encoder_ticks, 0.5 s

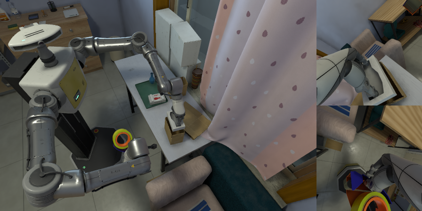R joints 78 81 -91 97 -65 87 -72, 474 -317 1002, -37 68 -64, -15 -72 -68, 0, tips 17 43 134, 25 56 135, 7 57 135, -11 55 131. L joints 93 29 -95 77 106 -37 -9, 722 -63 969, -1 5 -100, -35 94 5, 56, tips 10 -2 136, 16 -100 137, 6 -47 78, -11 -44 70. Torso joints 745. Base. Camera 656 -672 1881, -5 61 -79, 100 7 0
2935,2971,1009,3148,1306,3033,1229,0,17,43,134,25,56,135,7,57,135,-11,55,131,3108,2379,971,2928,3257,1624,1944,56,10,-2,136,16,-100,137,6,-47,78,-11,-44,70,745,0,0,2048

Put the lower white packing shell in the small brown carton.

2935,2971,1010,3148,1308,3034,1229,0,14,79,114,20,35,125,6,52,133,-11,50,129,3096,2320,959,2856,3251,1567,1935,65,9,4,134,16,-106,136,6,-47,78,-11,-44,70,745,0,0,2048
